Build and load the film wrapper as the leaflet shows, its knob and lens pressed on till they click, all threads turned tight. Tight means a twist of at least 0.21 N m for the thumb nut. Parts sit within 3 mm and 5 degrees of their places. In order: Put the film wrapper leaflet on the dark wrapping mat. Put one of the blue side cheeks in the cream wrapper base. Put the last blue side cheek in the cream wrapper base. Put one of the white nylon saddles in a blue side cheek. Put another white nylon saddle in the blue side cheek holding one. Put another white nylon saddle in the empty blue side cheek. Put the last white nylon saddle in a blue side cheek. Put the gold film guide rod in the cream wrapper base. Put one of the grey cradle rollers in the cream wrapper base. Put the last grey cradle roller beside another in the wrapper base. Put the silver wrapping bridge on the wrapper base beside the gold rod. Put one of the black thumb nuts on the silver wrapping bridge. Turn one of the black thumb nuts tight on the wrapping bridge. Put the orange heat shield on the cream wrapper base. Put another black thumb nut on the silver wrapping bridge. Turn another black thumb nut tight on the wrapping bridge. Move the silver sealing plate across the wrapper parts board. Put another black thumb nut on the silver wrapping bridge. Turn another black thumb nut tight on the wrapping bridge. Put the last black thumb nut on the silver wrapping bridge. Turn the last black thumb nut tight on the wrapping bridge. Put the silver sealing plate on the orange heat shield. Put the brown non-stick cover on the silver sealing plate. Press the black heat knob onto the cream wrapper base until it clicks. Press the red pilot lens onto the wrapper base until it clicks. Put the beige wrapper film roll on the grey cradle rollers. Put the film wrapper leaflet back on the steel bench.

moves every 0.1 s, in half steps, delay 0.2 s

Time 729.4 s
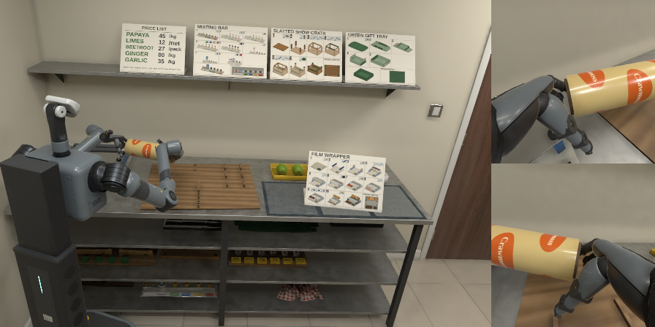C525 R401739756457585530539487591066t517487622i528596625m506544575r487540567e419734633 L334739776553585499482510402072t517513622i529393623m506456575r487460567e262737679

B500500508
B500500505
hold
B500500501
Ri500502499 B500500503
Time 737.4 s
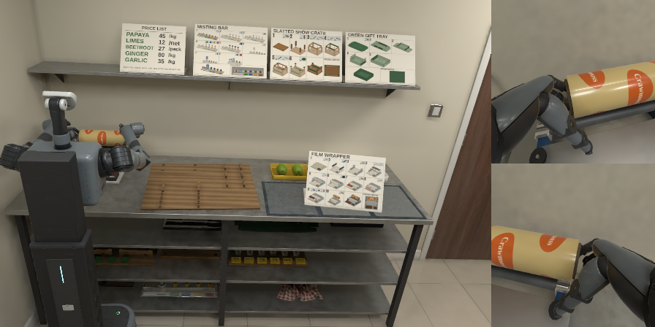C525 R323743817449585514505487599066t517487622i528596626m506544575r487540567e374718700 L252743812550585517517510402072t517513622i529393623m506456575r487460567e242711691

Ri500500501
hold
Ri500499500
R494492496i500500499
Ri500503499 Li501495497
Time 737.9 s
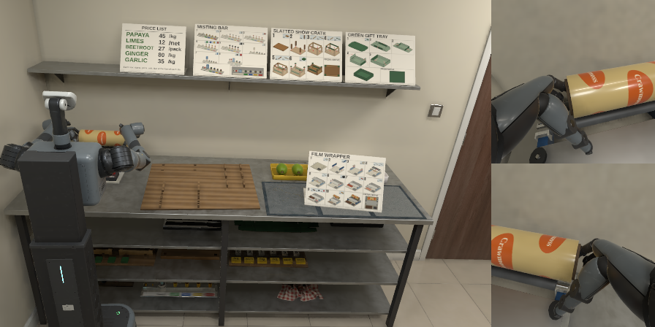C525 R323743817449585514505487599067t517487622i528597626m506544575r487540567e374718700 L252743812550585517517510402072t517513622i529393623m506456575r487460567e242711691

Ri501508497
Ri501511497
Ri501511496
R494494496i501511496 L508494499
R494500496i501510496 L506500500502504502500
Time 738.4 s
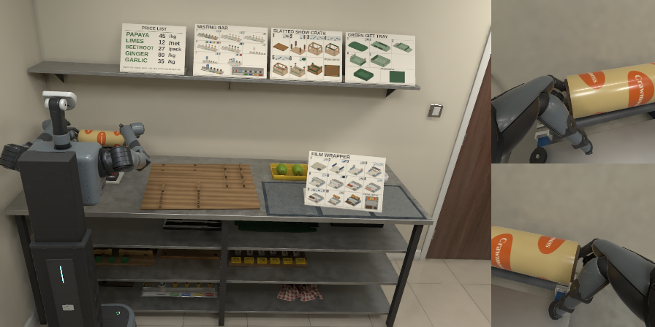C525 R323743817449585514505487599066t517487622i528596626m506544575r487540567e374718700 L252743812550585517517510402072t517513622i529393623m506456575r487460567e242711690

R494506496502500498500i501509496 L506506502
R494508498i501508496 L506508502504504502500
R494508498i501507497 L506508500
R492506496i501507497 L506504500i501496497
R494504496 L506504498
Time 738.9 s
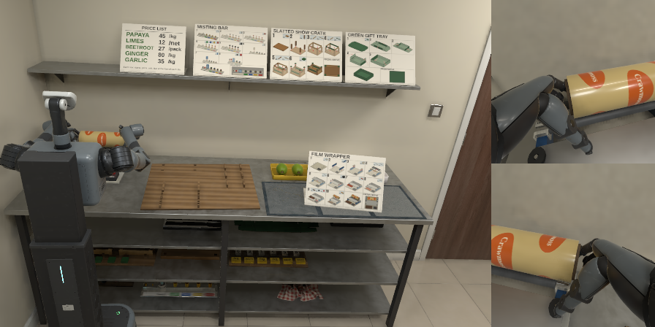C525 R323746817449585514506487599070t517487622i529604624m506544575r487540567e374719700 L252746813550585517516510402072t517513622i529393623m506456575r487460567e243710691

R494508496 L506506498
R494510498 L506508500
Ri500502499
Li501497498
Ri500501500
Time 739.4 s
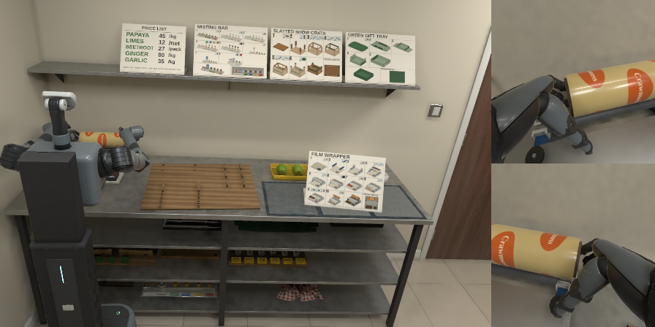C525 R322748816449585515506486599072t517487622i529608623m506544575r487540567e373720699 L252748813550585518515512402073t517513622i529392623m506456575r487460567e244710692

hold
R498500500502500500500i500501500 L500500498
R500498500504504500500i500499500 L488500499
R502496498504506500500 L474500498500502500500
R504494498504508498500i500499500 L466500496i500499500
R504494498506510498500 L466498496i500501500
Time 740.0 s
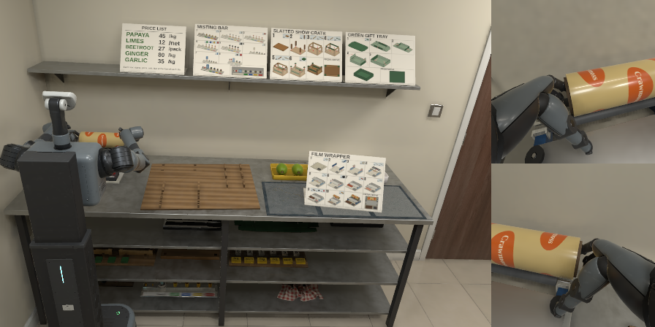C525 R322748817449584517507485599072t517487622i529607623m506544575r487540567e373721699 L252748813550585518515512402072t517513622i529393623m506456575r487460567e244709692

R504494498508512501500 L476490496i500502501
R506496498508512503500i500503499 L490482499
R504496498506510502500 L496472500
R504498498504506500500 L498458500
L498450498
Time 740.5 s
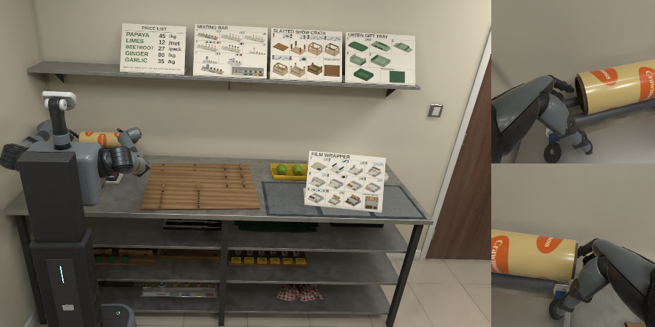C525 R323747817451583526516479596069t517487622i529602625m506544575r487540567e374725696 L245747812550585517514512402072t517513622i529394623m506456575r487460567e243705693

L498444500
R500500500 L500442500
L500442500
L500446500
L500454500
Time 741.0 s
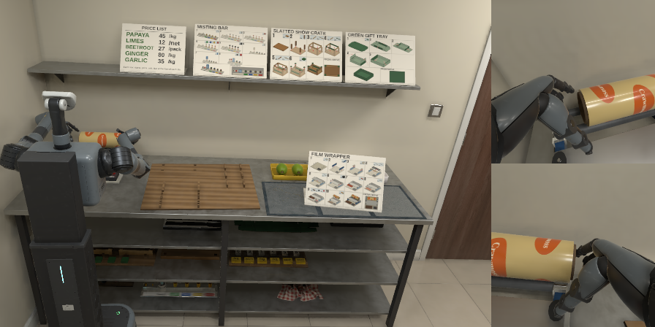C525 R323746817451582529519478596070t517487622i529604624m506544575r487540567e374726695 L244733813550585517514512402071t517513622i529395624m506456575r487460567e240704692

L500468498
L500478500
L500490500
L500496500
hold
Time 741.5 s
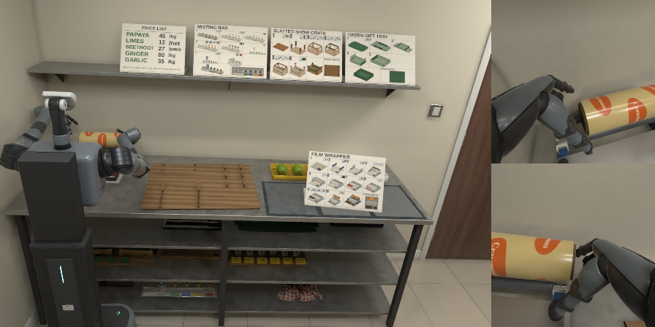C525 R323746817451582529519478596070t517487622i529604624m506544575r487540567e374726695 L244722812550585517514512402071t517513622i529395624m506456575r487460567e239700693

hold
R490500499
R480500499
R474500498
R470498498
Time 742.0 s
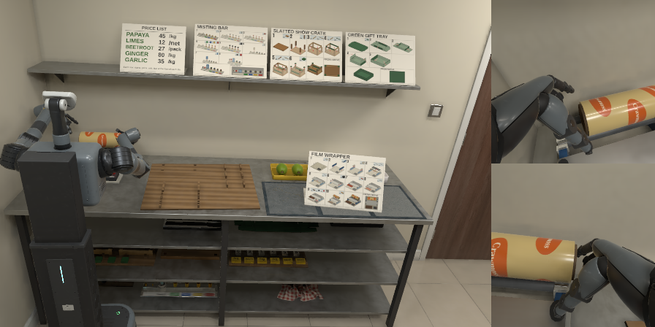C525 R322746817451582529519478596070t517487622i529604624m506544575r487540567e374726696 L244722813550585517514512402071t517513622i529395624m506456575r487460567e239700693

R466498496
R466498496500500500500
R468498498
R470498498i500502499
R474498496e494492504
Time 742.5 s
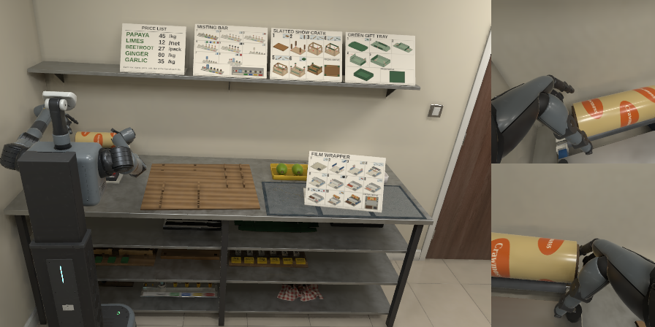C525 R315746816451582529520478596071t517487622i529604624m506544575r487540567e369725696 L245722813550585517514512402071t517513622i529395624m506456575r487460567e239700693

R478498497e500492506
hold
Ri500504499
R496498500
hold
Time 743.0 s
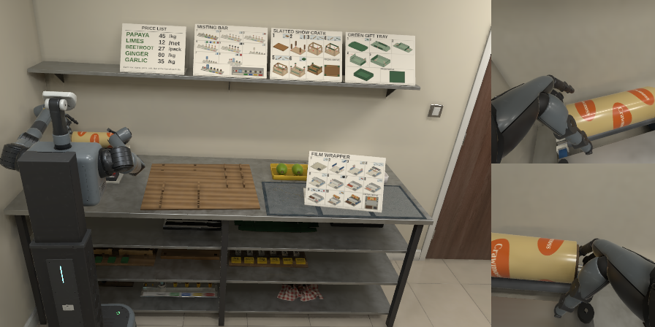C525 R310746816451582529520478596070t517487622i529603624m506544575r487540567e367724697 L244722813550585517514512402071t517513622i529395624m506456575r487460567e239700693

R498498500i500502499
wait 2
R496498500
R492498499i500501500
R490498499
R490496499e504492504
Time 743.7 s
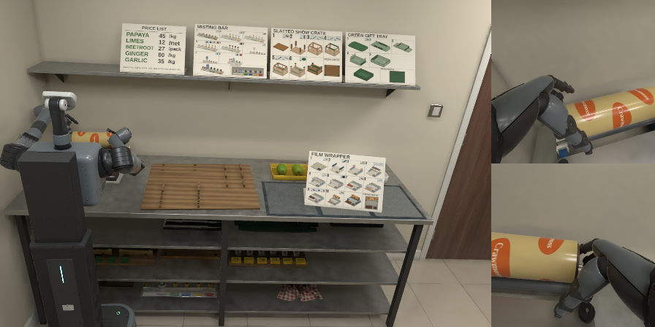C525 R310747816451582529519478596071t517487622i529606623m506544575r487540567e367724697 L244722813550585517514512402071t517513622i529395624m506456575r487460567e239700693

Ri500499500
hold
Ri500499500
hold
Ri500501500
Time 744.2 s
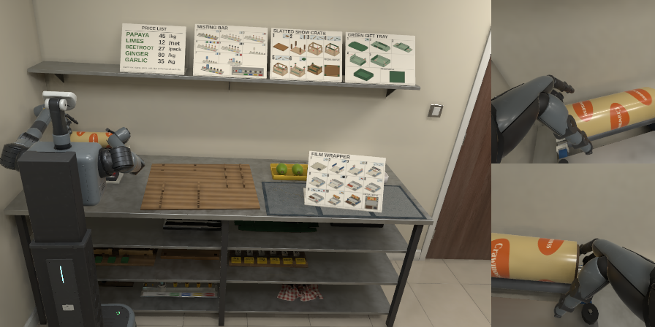C525 R309746816451582529519478596071t517487622i529604624m506544575r487540567e367723697 L244722813550585517514512402071t517513622i529395624m506456575r487460567e239700693

hold
R502498498i500501499
R514492499
R526484502
R534466502i500501500
R532450502
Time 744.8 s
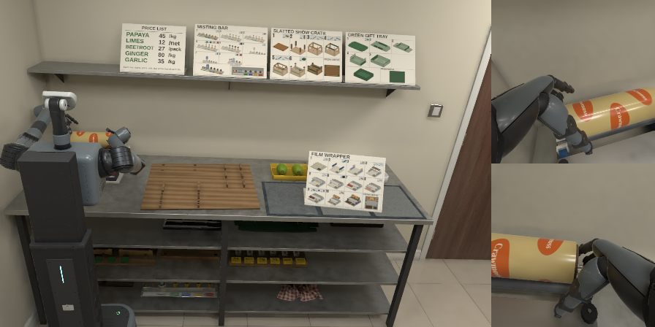C525 R309746816451582529519478596071t517487622i529605623m506544575r487540567e368723697 L244722813550585517514512402071t517513622i529395624m506456575r487460567e239700693

R522434501
R510428501
R504440500
R504462500
R502480500
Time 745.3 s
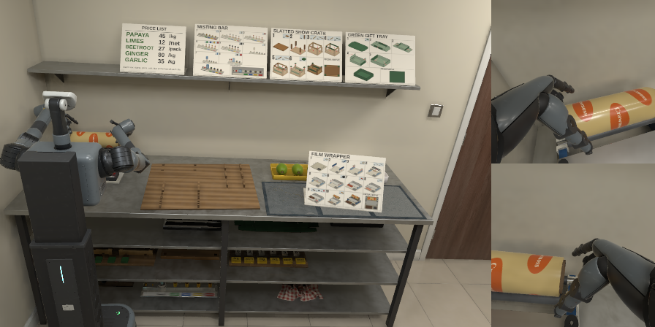C525 R316732816451582529519478596071t517487622i529606623m506544575r487540567e373720699 L244722813550585517514512402071t517513622i529395624m506456575r487460567e239700693

hold
hold
hold
L494500496500496504500
L489502491497494510500
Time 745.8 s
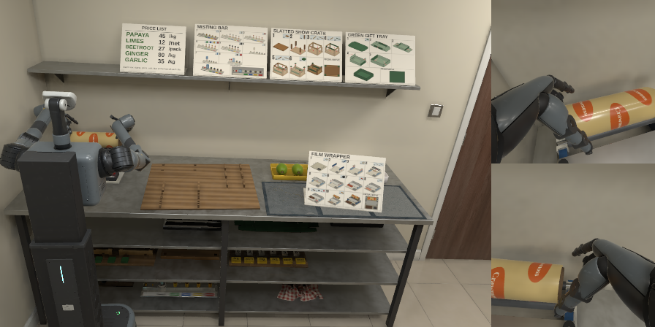C525 R316726816451582529519478596071t517487622i529606623m506544575r487540567e374718700 L244722813550585517514512402071t517513622i529395624m506456575r487460567e239700693

L485504489497492514500
L483504489499492514500
L483504489499492514500
L483504489497490514500
L483506489497490514500
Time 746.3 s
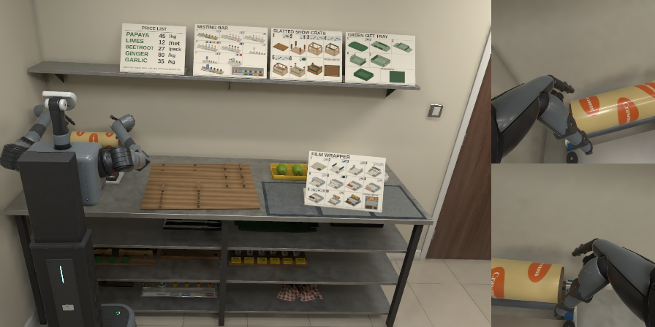C525 R316726816451582529519478596071t517487622i529606623m506544575r487540567e374718700 L240723810540589519519512403071t517513622i529395624m506456575r487460567e236705691

L485508489497490514500
L487514489497492514500
L489520491499494512500
L490526493499494508500
L494530496e493512492
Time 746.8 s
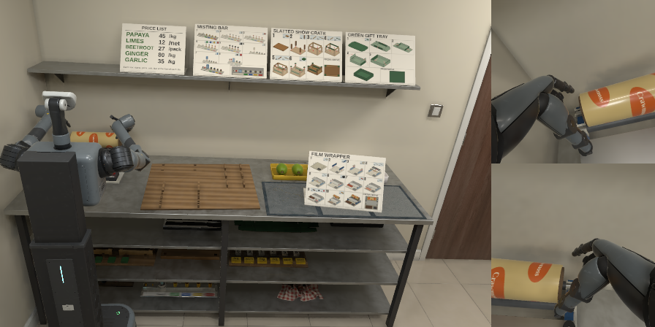C525 R316726816451582529519478596071t517487622i529606623m506544575r487540567e374718700 L235726808527594520526513404071t517513622i529395624m506456575r487460567e234709688

L500530498500500502500
L500530498500500502500
L502526500
L502522500
hold
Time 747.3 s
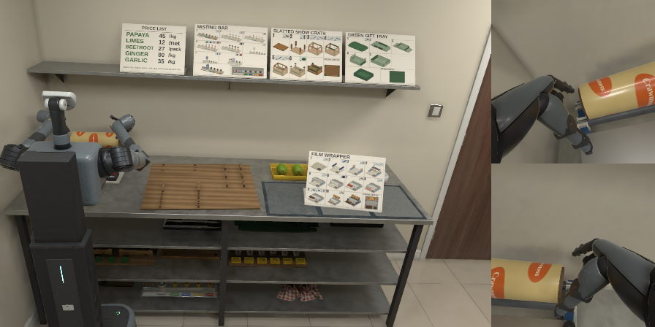C525 R316726816451582529519478596071t517487622i529606623m506544575r487540567e374718700 L234734807523595521528514405071t517513622i529395624m506456575r487460567e232713686

L500504498
hold
L500500500
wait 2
L504500500
L508500499
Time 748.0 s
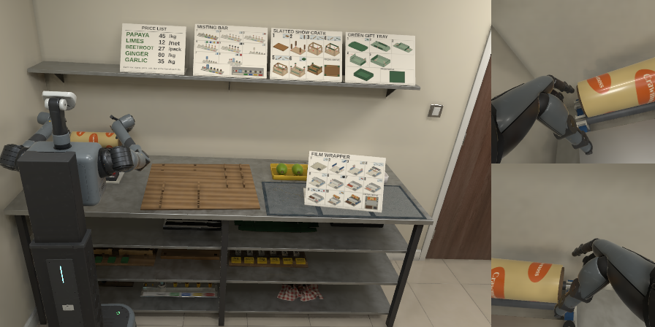C525 R316726816451582529519478596071t517487622i529606623m506544575r487540567e374718700 L234736807523595521528514405071t517513622i529395624m506456575r487460567e233714686

L510498499
L510500501
hold
hold
hold
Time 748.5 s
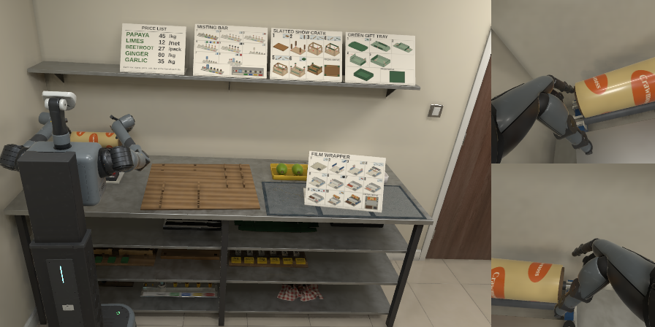C525 R316726816451582529519478596071t517487622i529606623m506544575r487540567e374718700 L236736807523595521528514405071t517513622i529395624m506456575r487460567e233715686

hold
hold
L504500500
L508500501
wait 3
L506498500
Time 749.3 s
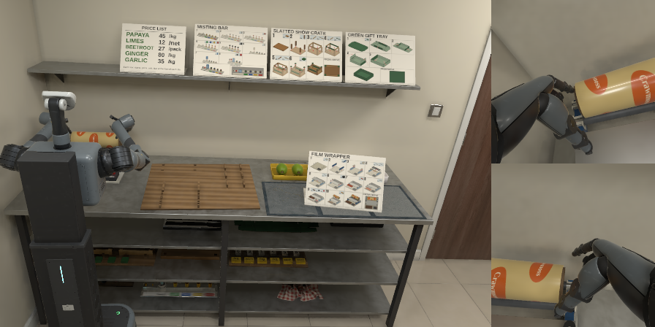C525 R316726816451582529519478596071t517487622i529606623m506544575r487540567e374718700 L237736807523595521529514405071t517513622i529395624m506456575r487460567e234715686

L508498501
hold
hold
hold
hold
R511500487500500498500 L496488500
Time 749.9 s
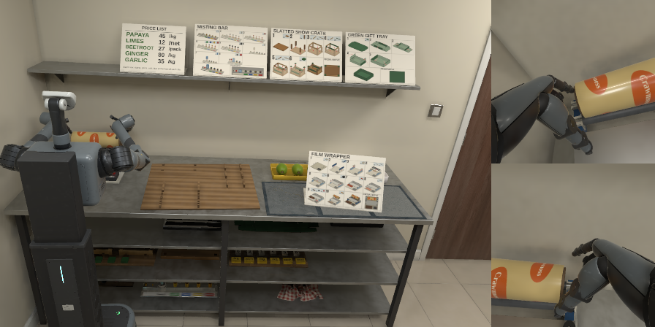C525 R316726816451582529519478596071t517487622i529606623m506544575r487540567e374718700 L237736807523595521529514405071t517513622i529395624m506456575r487460567e234715686

R524500471498498494500 L490474499
R539500456495496490500 L492448497
R548500441493494488500e559522480 L502430492500502502500
R557500429493494484500e570524472 L526434472496506506500
R563502422491492481500e570524468 L547454449489508511500
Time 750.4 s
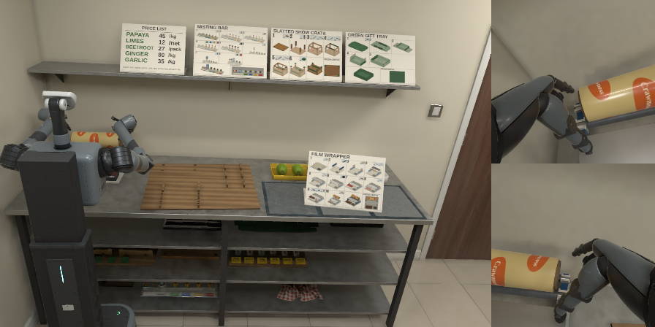C525 R322727809455586526517479596071t517487622i529606623m506544575r487540567e379722698 L236728807523595521528514405071t517513622i529395624m506456575r487460567e233713687

R565502418491492481500e568520466 L562482432487510515500
R563502418491492481500e566514464 L569504424487512517500
R563500418489492481500 L571516420485514517500
R563502418489492481500 L569516424485514517500
R565502420491492481500 L562516432487512515500
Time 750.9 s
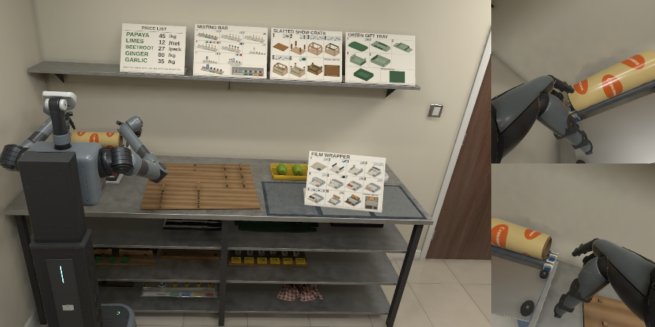C525 R339728787469593518508483598071t517487622i529606623m506544575r487540567e398728688 L250722791512599511518508402071t517513622i529395624m506456575r487460567e230716683

R565504420489492481500 L552514443489510513500
R565502418489492481500 L537510458491508509500
R563502418489492481500 L524506473494504506500
R563504420489492481500 L511502487496502502500
R563504422491494481500
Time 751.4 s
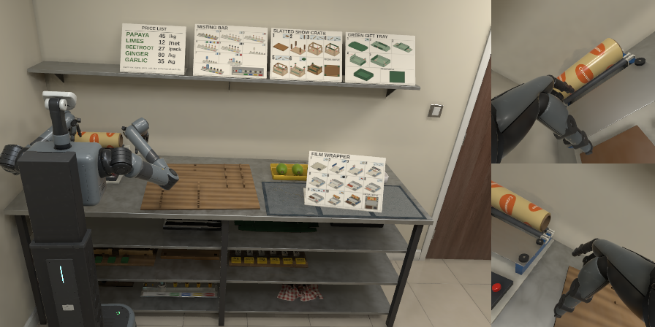C525 R357729765484598509499491600071t517487622i529606623m506544575r487540567e414729676 L263725775501600502509502400071t517513622i529395624m506456575r487460567e229722679

R555502429491494483500e547488449 L500500500
R546502441491494485500 Le494494502
R533502458493496490500
R522502473496498494500
R511500487
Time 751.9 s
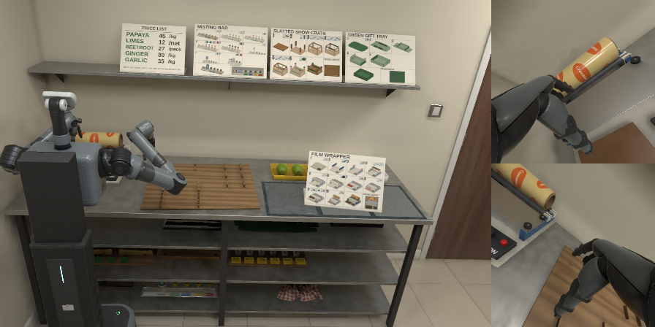C525 R372730746498600502493498600071t517487622i529606623m506544575r487540567e426728662 L264725774500600500508500400071t517513622i529395624m506456575r487460567e229722679

hold
R500500500498500500500
hold
hold
B493500500
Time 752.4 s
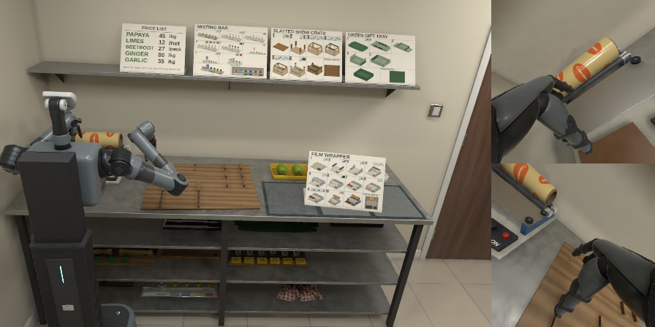C525 R374730743500600500492500600071t517487622i529606623m506544575r487540567e428727659 L264725774500600500508500400071t517513622i529395624m506456575r487460567e228721679

B479500500
B465500500
B454500499
B445500499
B441500499
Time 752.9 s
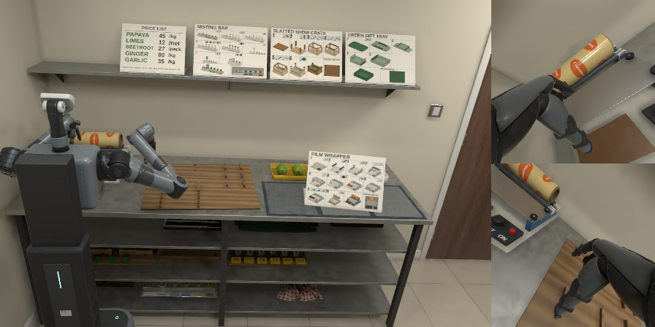C525 R375731734500600499492501600071t517487622i529606623m506544575r487540567e428727651 L265726765500600500508500400071t517513622i529395624m506456575r487460567e229721671

B441500499
B445500499
B452500500
B463500500
B477500500
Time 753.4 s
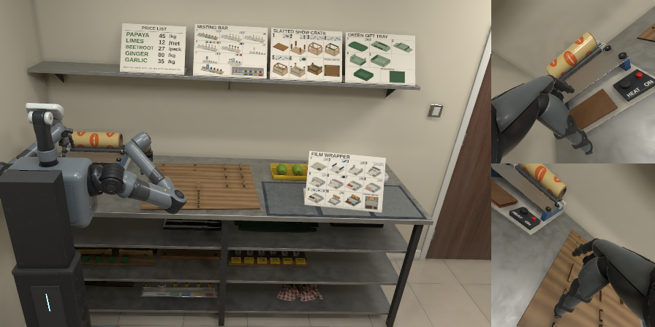C525 R378730702500600500492500600071t517487622i529606623m506544575r487540567e431727620 L268725733500600500508500400071t517513622i529395624m506456575r487460567e232721641

hold
B499500496
B501500490
B501500482
B500500475
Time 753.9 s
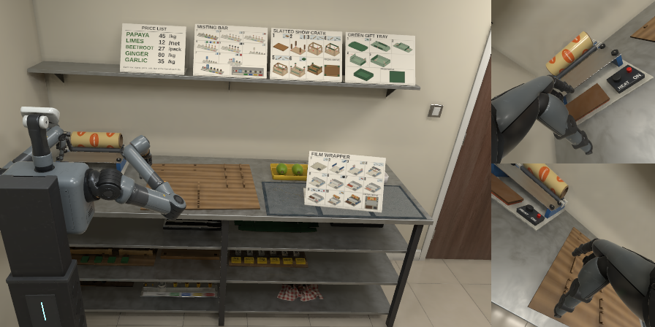C525 R379730694500600500493500600071t517487622i529606623m506544575r487540567e432727609 L269725726500600500507500400071t517513622i529395624m506456575r487460567e233722630

L504496496 B500500469
R504500500 L504500500 B500500463
R502502502 B500500457
L502502502 B500500452
B500500447
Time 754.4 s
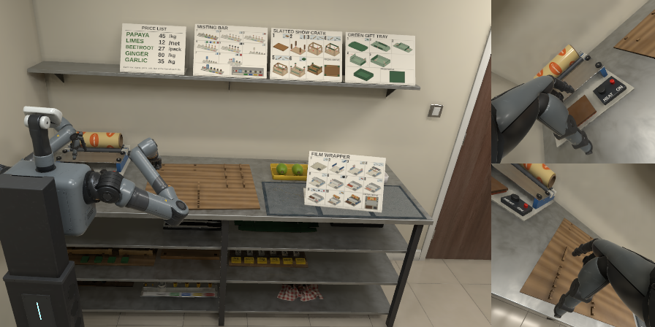C525 R394730687500600500504500600071t517487622i529606623m506544575r487540567e437727598 L288725730500600500496500400071t517513622i529395624m506456575r487460567e240721639

B500500442
R502498498 L502498498 B500500436
R502500500 B500500432
B500500428
B500500425
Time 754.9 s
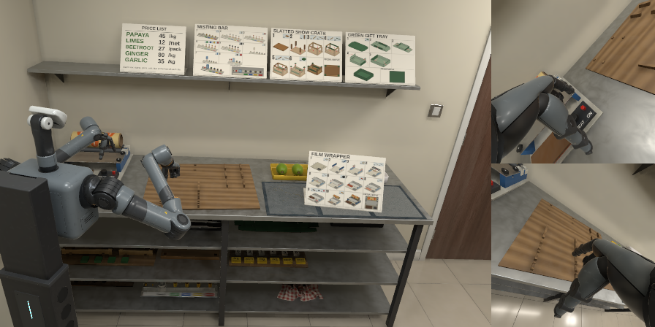C525 R420730668500600500525500597071t517487622i529606623m506544575r487540567e442727574 L326725734500600500475500403071t517513622i529395624m506456575r487460567e259721654

B500500421
B500500419
L502500499 B500500417
B500500416
B500500414
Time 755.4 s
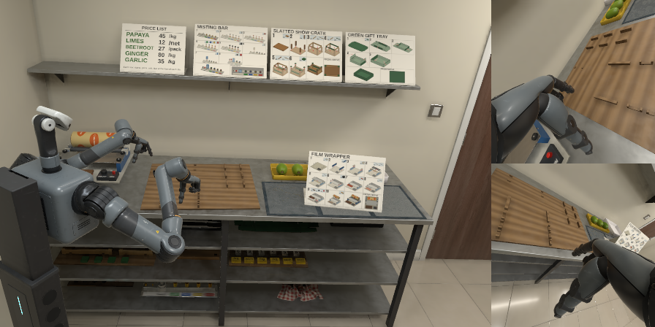C525 R447730636500600500552500585071t517487622i529606623m506544575r487540567e441727539 L376725725500600500448500414071t517513622i529395624m506456575r487460567e289721669

B500500413
R500498497 B500500414
B500500415
B500500416
R497500500 B500500418
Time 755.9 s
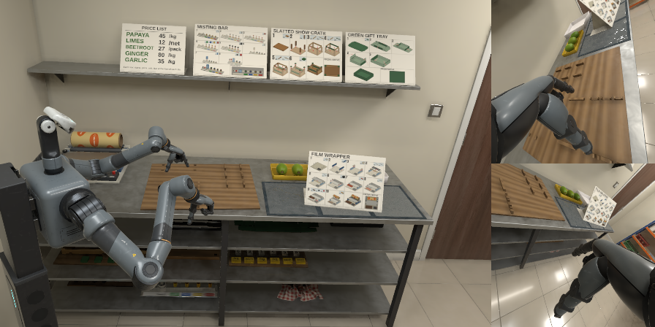C525 R465730592500600500576500565071t517487622i529606623m506544575r487540567e429727503 L426725700500600500424500435071t517513622i529395624m506456575r487460567e325721674

B500500421
B500500424
B500500427
B500500430
B500500435
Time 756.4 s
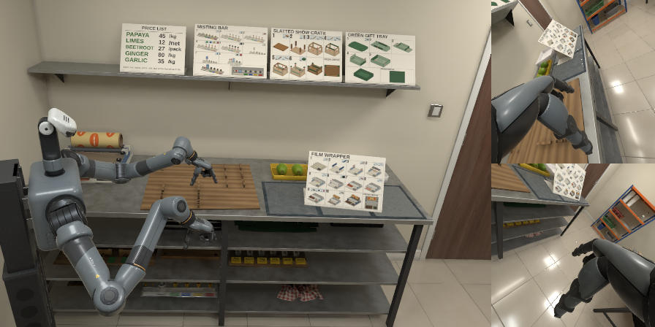C525 R469730549500600500592500539071t517487622i529606623m506544575r487540567e407727474 L463725663500600500408500461071t517513622i529395624m506456575r487460567e359721668

L497500501 B500500440
R499500502 B500500445
B500500450
L500498502 B500500456
B500500463
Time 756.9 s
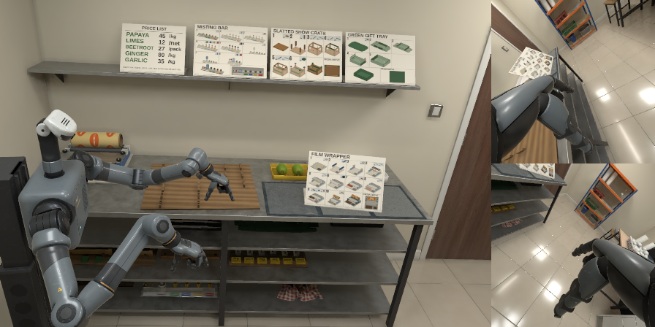C525 R462730516500600500599500517071t517487622i529606623m506544575r487540567e385727456 L483725628500600500401500483071t517513622i529395624m506456575r487460567e384721656

R500498502 L500500502 B500500469
B500500475
L498500504 B500500481
R500500502 B500500488
R502500502 L500500504 B500500495
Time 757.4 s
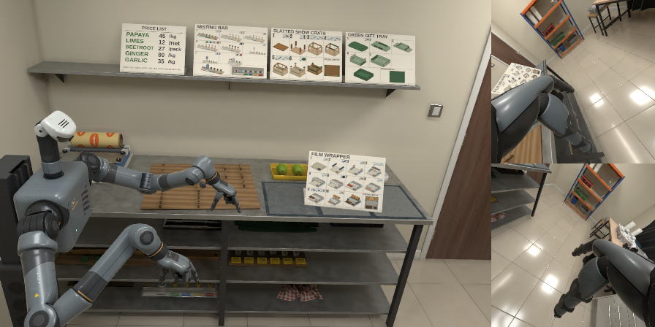C525 R456730499500600500600500505071t517487622i529606623m506544575r487540567e370727449 L491725608500600500400500495071t517513622i529395624m506456575r487460567e397721647

B502500499
L500500502 B506500500
B511500501
B517500501
B522500501
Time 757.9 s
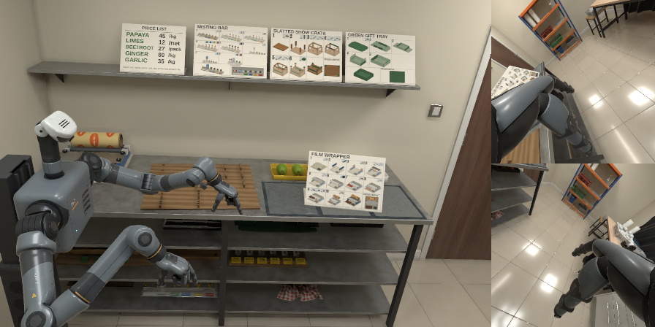C525 R456730497500600500600500503071t517487622i529606623m506544575r487540567e369727448 L492725605501600500400501497071t517513622i529395624m506456575r487460567e400722646

B527500500
B532500500
B537500500
B541500500
B545500500
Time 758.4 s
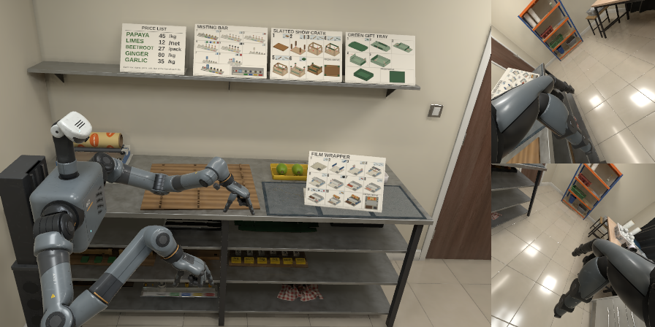C525 R471730498500600500600500503071t517487622i529606623m506544575r487540567e382727448 L507725606500600500400500497071t517513622i529395624m506456575r487460567e412722646

B549500500
B553500500
B556500500
B560500500
B563500500
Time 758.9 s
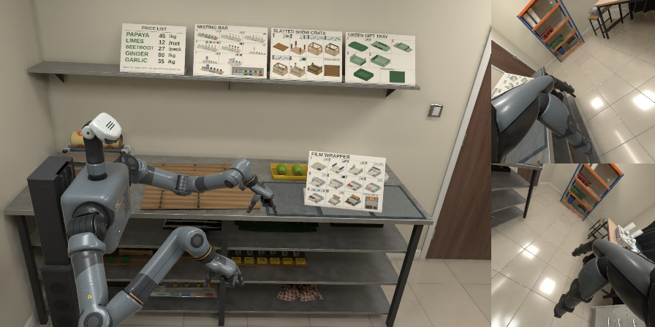C525 R497730499500600500600500503071t517487622i529606623m506544575r487540567e407727449 L533725607500600500400500497071t517513622i529395624m506456575r487460567e437722647

B565500500
B567500500
B569500500
B571500500
B572500501
